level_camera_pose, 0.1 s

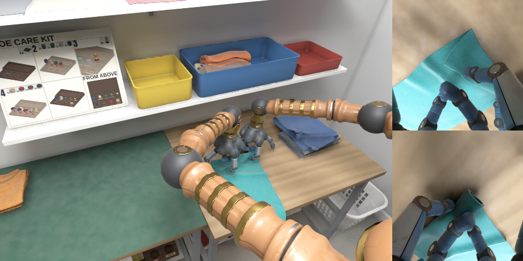R 271 896 907, -5 100 -2, 32 -1 -95, 28, tips 0 -22 179, 139 0 161, 0 25 179, 22 0 138. L 151 862 806, 4 100 3, -32 -2 95, 40, tips 0 30 179, 140 0 161, 0 -29 179, 23 0 138. Base. Camera 920, 0 64 77, 100 -1 0
R568724477495600498532499405028t500500500i500500500m500500500r500500500 L538715452504600503468498595040t500500500i500500500m500500500r500500500 B500500500

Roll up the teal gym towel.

Ri501500499 L536715456504600503468498595040
